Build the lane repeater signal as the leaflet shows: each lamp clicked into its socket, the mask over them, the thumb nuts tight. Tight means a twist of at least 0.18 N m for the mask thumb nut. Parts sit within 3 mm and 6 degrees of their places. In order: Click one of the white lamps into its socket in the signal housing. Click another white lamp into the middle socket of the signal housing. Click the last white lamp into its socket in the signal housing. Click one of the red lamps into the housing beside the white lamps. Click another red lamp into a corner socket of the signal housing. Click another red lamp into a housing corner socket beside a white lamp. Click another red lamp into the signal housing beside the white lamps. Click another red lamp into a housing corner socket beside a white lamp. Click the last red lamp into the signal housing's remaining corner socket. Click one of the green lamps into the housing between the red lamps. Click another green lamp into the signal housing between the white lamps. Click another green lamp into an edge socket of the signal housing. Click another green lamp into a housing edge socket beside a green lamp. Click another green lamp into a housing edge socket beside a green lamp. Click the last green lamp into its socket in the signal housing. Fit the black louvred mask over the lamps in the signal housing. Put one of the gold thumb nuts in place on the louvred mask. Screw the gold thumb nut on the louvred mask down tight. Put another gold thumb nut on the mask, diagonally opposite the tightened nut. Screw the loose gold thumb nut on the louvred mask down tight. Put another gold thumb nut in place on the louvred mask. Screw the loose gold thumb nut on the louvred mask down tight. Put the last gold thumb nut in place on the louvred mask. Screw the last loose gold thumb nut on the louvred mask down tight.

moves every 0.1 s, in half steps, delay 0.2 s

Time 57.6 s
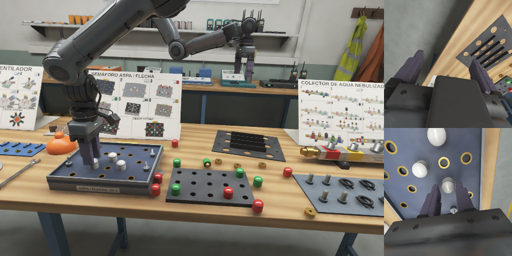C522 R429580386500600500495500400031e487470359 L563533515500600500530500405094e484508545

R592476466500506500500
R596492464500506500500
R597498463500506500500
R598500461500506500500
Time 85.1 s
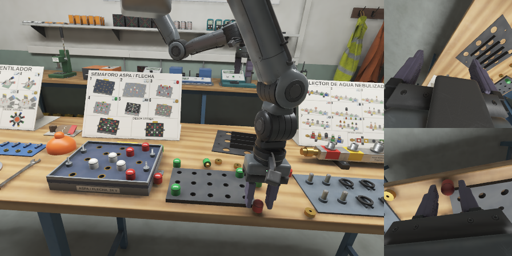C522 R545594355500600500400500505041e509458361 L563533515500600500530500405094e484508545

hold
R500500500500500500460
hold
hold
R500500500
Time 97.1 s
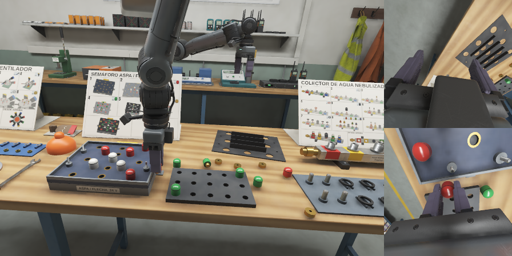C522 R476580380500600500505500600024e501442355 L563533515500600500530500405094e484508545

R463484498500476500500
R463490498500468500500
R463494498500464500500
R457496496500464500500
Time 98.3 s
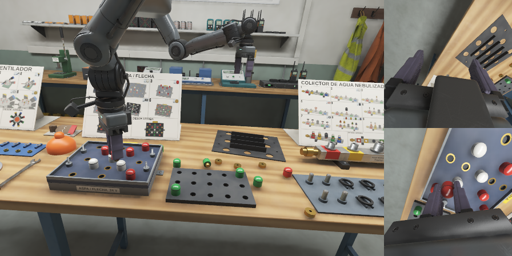C522 R446574378500600500437500578024e494451355 L563533515500600500530500405094e484508545

R448500497500464500500
R447500496500464500500
R453502495498464499500
R456502498498464499500
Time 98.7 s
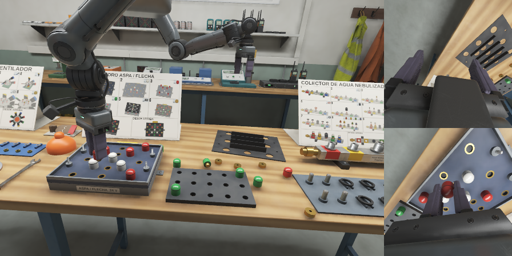C522 R433574377500600500416500554024e490459356 L563533515500600500530500405094e484508545

R460504499500464500500
R464506497500466500500
R464508497500472500500
R466510498500478500500
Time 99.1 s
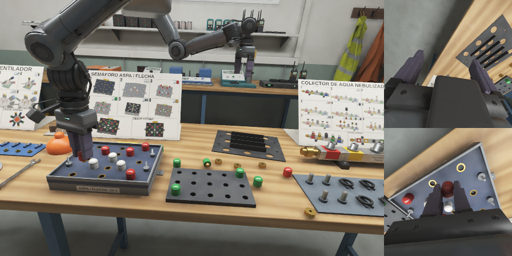C522 R425575376500600500405500532024e484465357 L563533515500600500530500405094e484508545

R467522499500488500500
R471530497
R483522499
hold
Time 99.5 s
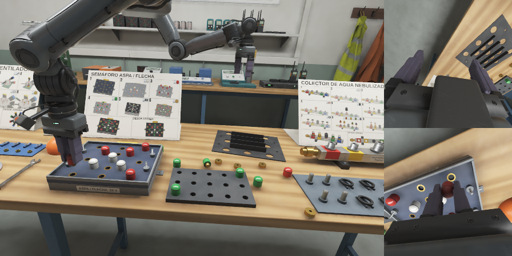C522 R418579376501600500403500522024e479471359 L563533515500600500530500405094e484508545

hold
hold
R500510500
R500520500
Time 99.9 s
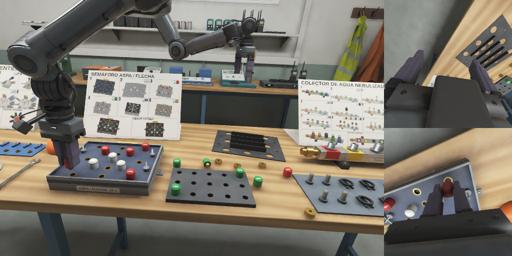C522 R417580376500600500403500523024e478472360 L563533515500600500530500405094e484508545

R500522503
R500520500
R500518500499498502500
R500518500
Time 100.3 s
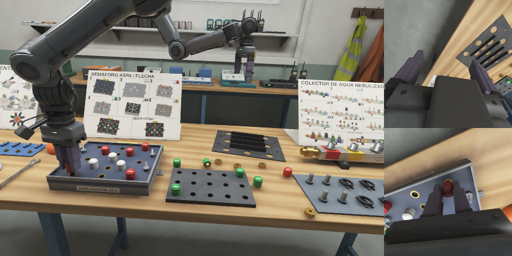C522 R417585376500600500403500523024e477474361 L563533515500600500530500405094e484508545

R500518500
R500516500
R500512500
R500512500500500500500
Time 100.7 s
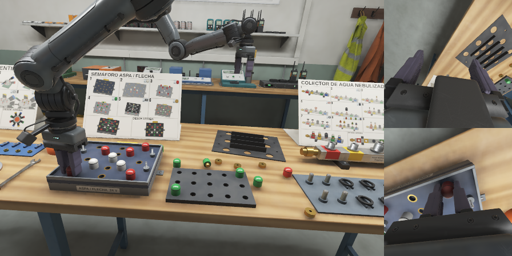C522 R417587376500600500402500522024e477475361 L563533515500600500530500405094e484508545

R500504500
R500498500
R500496500
hold
hold
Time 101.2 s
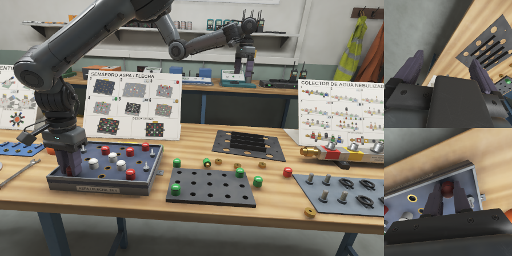C522 R417587376500600500402500522024e477475361 L563533515500600500530500405094e484508545

R500496500500500500515
R500496500500500500507
hold
hold
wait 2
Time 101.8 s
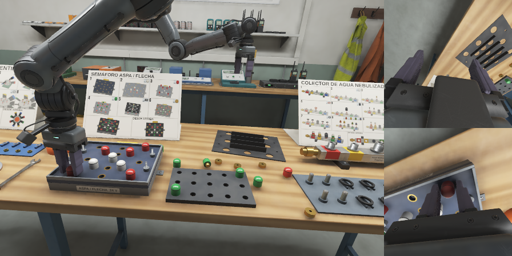C522 R417587376500600500402500522031e477475361 L563533515500600500530500405094e484508545

R500496500
R500476500
R506452499e519478489
R536444503500496500500
R571450508500492500510
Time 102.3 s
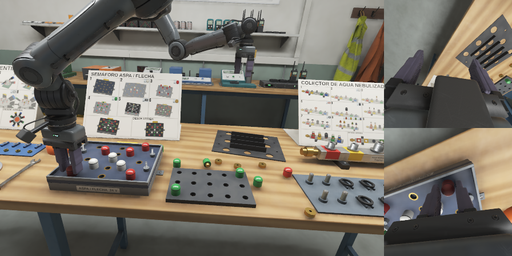C522 R417583376500600500402500522031e479472360 L563533515500600500530500405094e484508545

R595468510500490500500
R605488513501486498500
R610498514503486500500
R608500513502486501500
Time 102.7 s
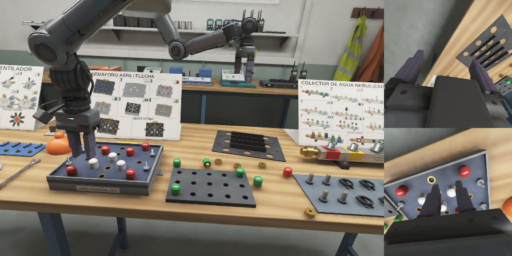C522 R434574378500600499401500516031e491458356 L563533515500600500530500405094e484508545

R609500511500486500500
R608500513500488500500
R608500513500488500500
R608500513500486500500
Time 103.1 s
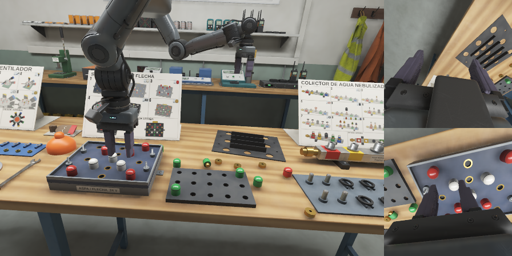C522 R458574381500600500400500505041e499444355 L563533515500600500530500405094e484508545

R608500513500486500500
R608500513502488501500
R608500510502488501500
R608500510500486500500
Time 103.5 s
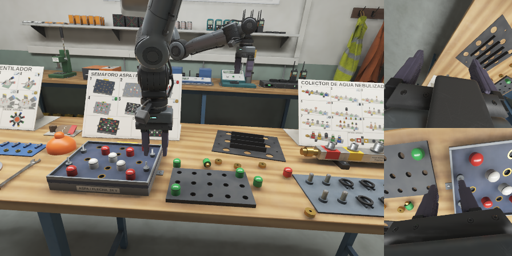C522 R482574383500600500400500495041e502435355 L563533515500600500530500405094e484508545

R608500513500486500500
R607500514500486500500
R608502513500486500500
R608502513500488500500
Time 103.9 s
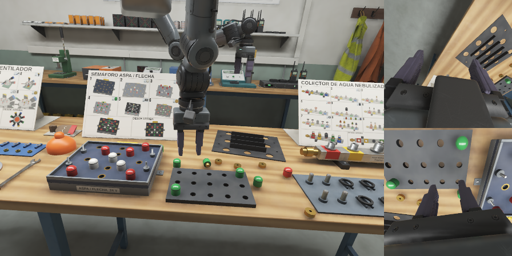C522 R506574386500600500401500484041e503434355 L563533515500600500530500405094e484508545

R608500513500488500500
R608500513500486500500
R608500513500486500500
R608500513500488500500
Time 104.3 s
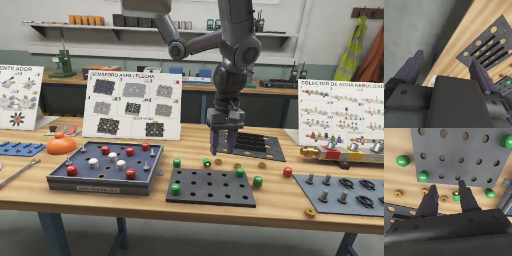C522 R530574389500600501403500474041e507441357 L563533515500600500530500405094e484508545

R608500513500488500500
R608500513498486499500
R608502513498486499500e545552534
R605506513499486502500e551550541
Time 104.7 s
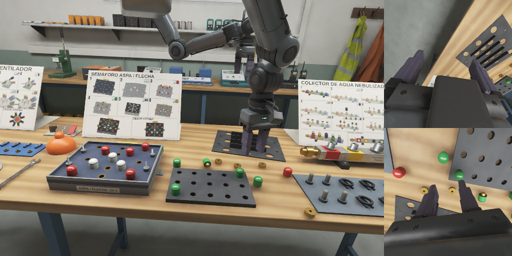C522 R554574391500600501406500465041e513452361 L563533515500600500530500405094e484508545

R596514511500488500500
R579526510500490500500
R549540506498494499500
R523544503
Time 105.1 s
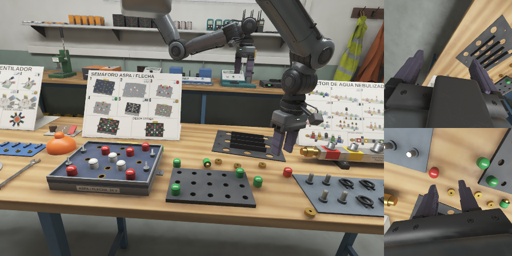C522 R576576394499600501410500456041e524463371 L563533515500600500530500405094e484508545

R506530499
hold
hold
hold
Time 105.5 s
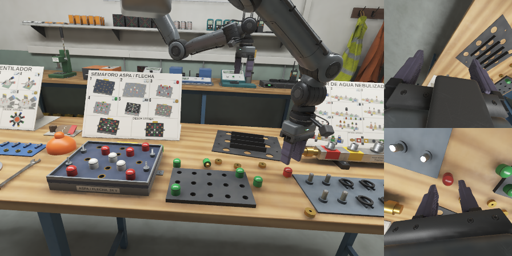C522 R581583394500600500411500454041e526468375 L563533515500600500530500405094e484508545

R498510499
R500522497
R500536500
R500544500
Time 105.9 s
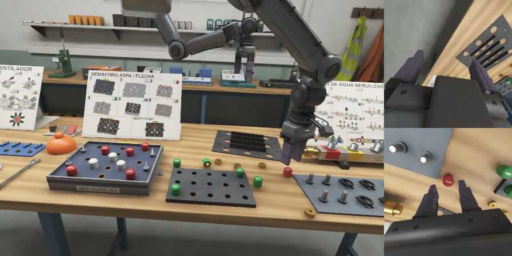C522 R581585394500600500411500454041e526469376 L563533515500600500530500405094e484508545

R499540502
R498528499
R501514498
hold
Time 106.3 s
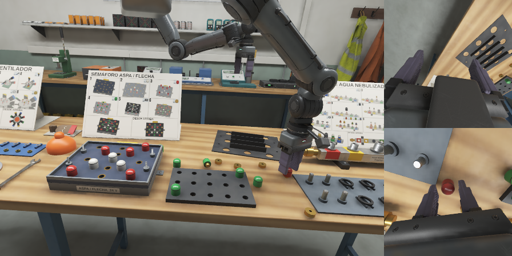C522 R581593394500600500411500454041e528474380 L563533515500600500530500405094e484508545

hold
R500500500500500500460
hold
R500500500
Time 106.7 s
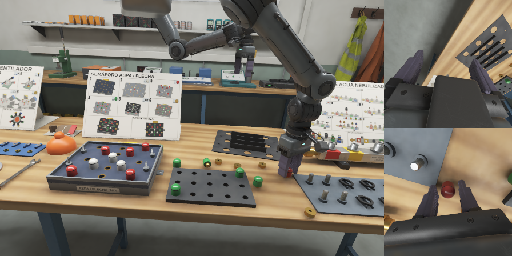C522 R581594394500600500411500454041e528475380 L563533515500600500530500405094e484508545

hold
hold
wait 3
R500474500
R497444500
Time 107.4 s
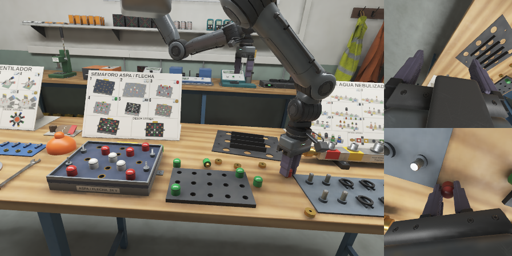C522 R581594394500600500411500454024e528475380 L563533515500600500530500405094e484508545

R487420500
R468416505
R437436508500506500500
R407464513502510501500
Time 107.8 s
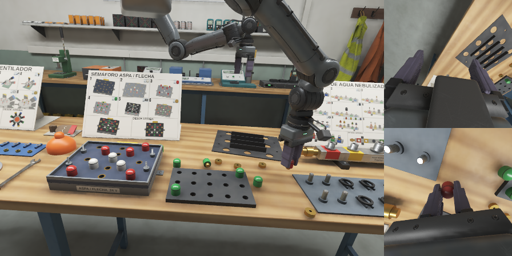C522 R579581394501600500411500454025e523464371 L563533515500600500530500405094e484508545

R391486517502512501500
R388496518502512501500
R389500516502510501500
R391500515500510500500
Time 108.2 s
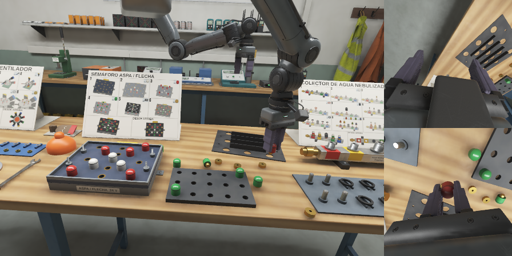C522 R559574397501600500408500461024e514454362 L563533515500600500530500405094e484508545

R392500516500510500500
R392500516502510501500
R392500516502510501500
R389500516500510500500
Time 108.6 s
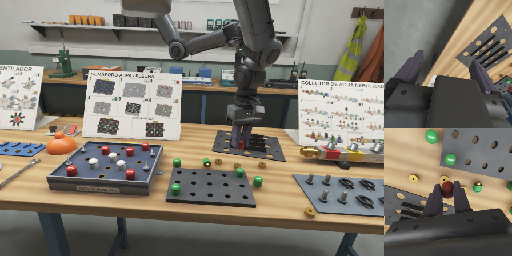C522 R534574401500600500405500468024e508446358 L563533515500600500530500405094e484508545

R389500516500510500500
R392500516500510500500
R391500515500510500500
R391500515500510500500
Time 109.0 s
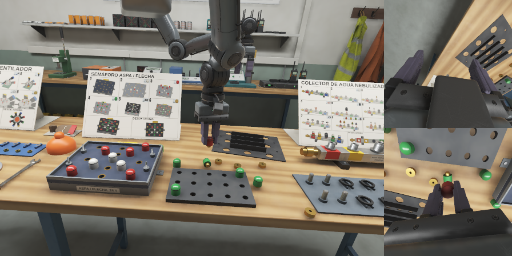C522 R510574405500600500403500476024e505443356 L563533515500600500530500405094e484508545

R391500517502510501500
R391500517502508501500
R392502516500510500500
R392500516500510500500
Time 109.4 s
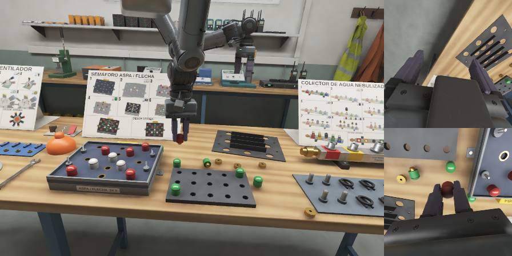C522 R483574409499600500401499484024e502447356 L563533515500600500530500405094e484508545

R392500516501510498500e469564506
R393500514500510497500
R395500515498510499500
R391500515498510499500
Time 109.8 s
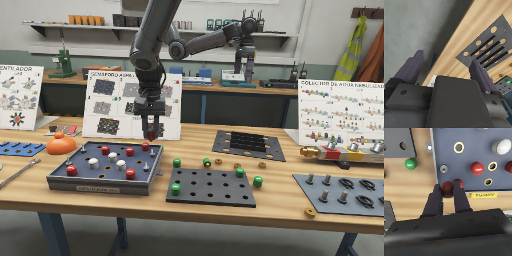C522 R462574412500600501400500491024e495461357 L563533515500600500530500405094e484508545

R392502516498512499500
R395504515500512500500
R401508515500510500500
R413516512498510499500
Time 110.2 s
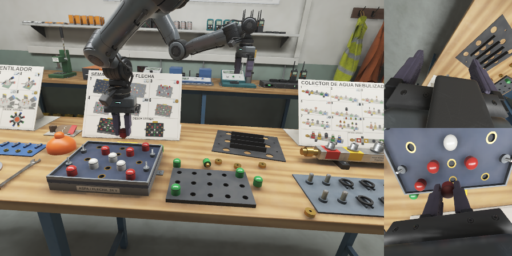C522 R437574415499600500400499499024e480476362 L563533515500600500530500405094e484508545

R436528510e453540529
R461534507500502500500e477530522
R485522503
hold
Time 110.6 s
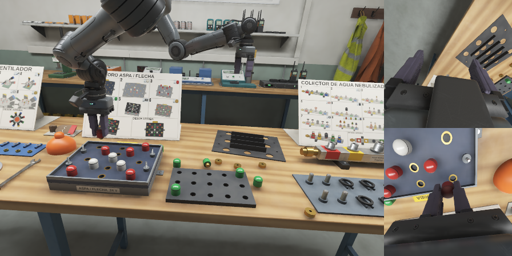C522 R420579418500600500400500505024e469485368 L563533515500600500530500405094e484508545

hold
hold
R502510501
R502520501
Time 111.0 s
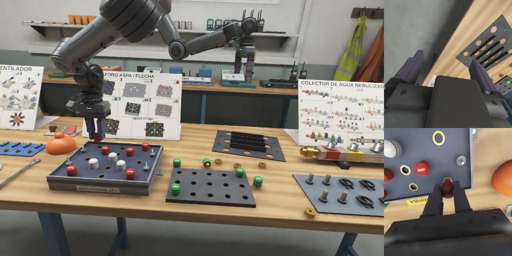C522 R419580418500600500400500505024e469485368 L563533515500600500530500405094e484508545

R502522501
R500520500
R500520497
R500518500
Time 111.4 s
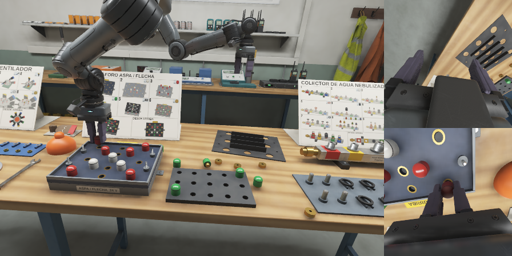C522 R419584418500600500400500505024e469487369 L563533515500600500530500405094e484508545

R500516500
R500514500
R500512500
hold
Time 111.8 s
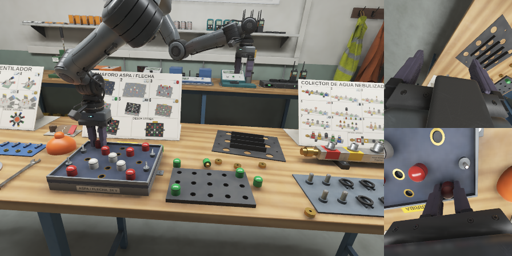C522 R419587418500600500400500505024e469487370 L563533515500600500530500405094e484508545

R500504500
R501498498
R500496500
hold
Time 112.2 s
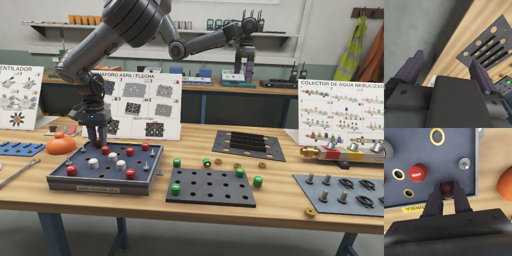C522 R419587418500600500400500505024e469487369 L563533515500600500530500405094e484508545

hold
R500496500500500500515
R500496500500500500507
hold
hold
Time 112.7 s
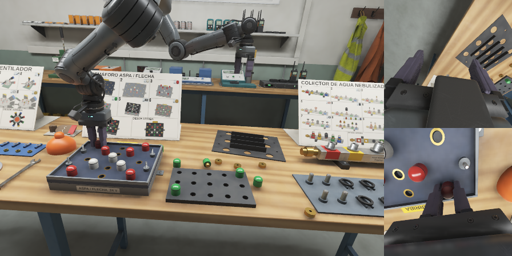C522 R419587418500600500400500505031e469487370 L563533515500600500530500405094e484508545

hold
hold
R501496498
R501476498
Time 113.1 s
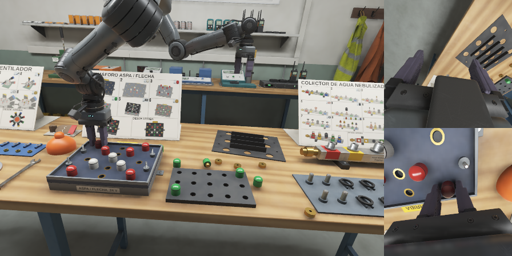C522 R419587418500600500400500505031e469487369 L563533515500600500530500405094e484508545

R504454501
R532444505500502500500
R567448513500504500510e540474479
R593468516501504498500e555472480
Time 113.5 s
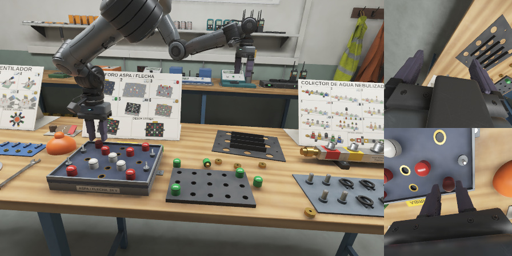C522 R422578418499600500400499505031e470483367 L563533515500600500530500405094e484508545

R603486519501504498500e561472482
R607496517500506500500
R609500518500506500500
R607502520500506500500
